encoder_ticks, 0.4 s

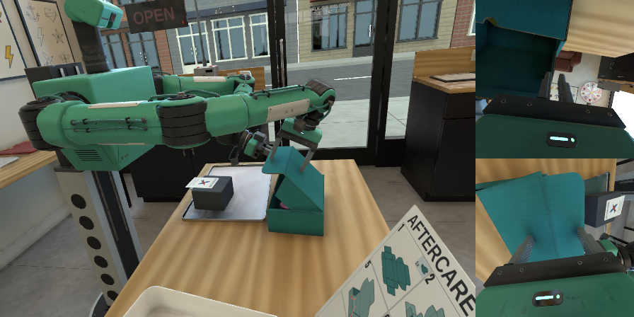R joints 91 8 -94 56 111 -103 -39, 652 -22 181, -42 1 -91, -91 1 42, 86. L joints 83 35 -107 122 9 -83 102, 616 100 144, 89 -2 -45, 2 100 0, 14. Torso joints 623. Base. Camera 738 -801 525, -27 88 -38, 96 25 -11
3082,2137,984,2682,3314,871,1600,86,2994,2441,833,3435,2154,1106,3213,14,623,0,0,2048

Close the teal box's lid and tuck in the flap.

3083,2163,975,2752,3285,919,1633,86,3080,2533,903,3334,2518,1349,3018,14,624,0,0,2048
